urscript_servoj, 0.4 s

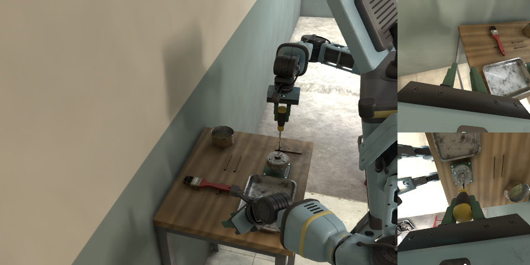R joints 102 34 -78 118 -86 100 -9, 376 -117 233, 1 0 -100, 100 6 1, 29. L joints 41 93 -40 127 -110 35 21, 438 367 179, 64 -30 -71, -42 -91 1, 31. Torso joints 495. Base. Camera 209 1133 1053, 30 -76 -57, -94 -33 -7
servoj([1.7723, 0.5958, -1.3590, 2.0681, -1.5052, 1.7518, -0.1588]) # right
rq_move(188) # right
servoj([0.7074, 1.6149, -0.7041, 2.2250, -1.9252, 0.6100, 0.3603]) # left
rq_move(183) # left
set_torso([0.495])
set_base([0.000, 0.000, 0.0000])

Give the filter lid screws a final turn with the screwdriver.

servoj([1.7492, 0.5850, -1.3354, 2.0554, -1.5119, 1.7728, -1.1085]) # right
rq_move(253) # right
servoj([0.7070, 1.6153, -0.7048, 2.2247, -1.9254, 0.6090, 0.3601]) # left
set_base([0.000, 0.000, -0.0001])
